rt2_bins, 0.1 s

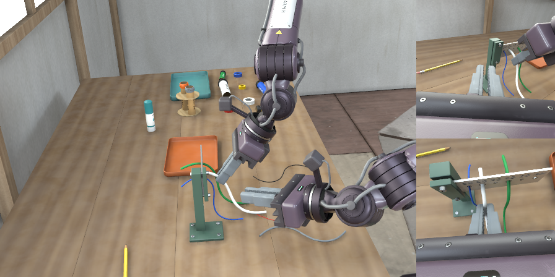R 629 -268 103, 47 -35 -81, -59 -81 0, 5. L 667 -126 140, 40 -90 -17, -92 -40 0, 7. Camera 1176 525 674, -49 -75 -44, -82 57 -6

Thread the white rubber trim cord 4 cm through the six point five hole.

0 130 126 130 133 135 129 255 128 128 128 128 128 128 235
